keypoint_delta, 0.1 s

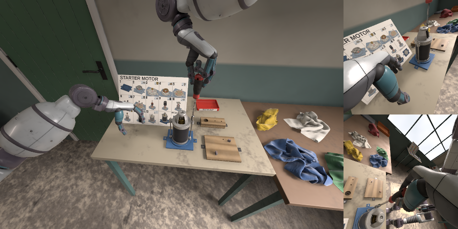R 101 238 437, -4 98 -20, 83 -7 -56, 11, tips 22 37 152, 23 82 155, 9 55 79. L -197 484 433, 23 95 -20, -66 0 -75, 84, tips 22 -6 153, 33 -110 155, 9 -110 154. Base. Camera 610, 0 69 73, 100 0 0

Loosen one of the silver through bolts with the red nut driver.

R495506500518500489505501508t506540483i508458482m500500501 L500500500497500497503500503t500500500i500500500m500500500 B500500500
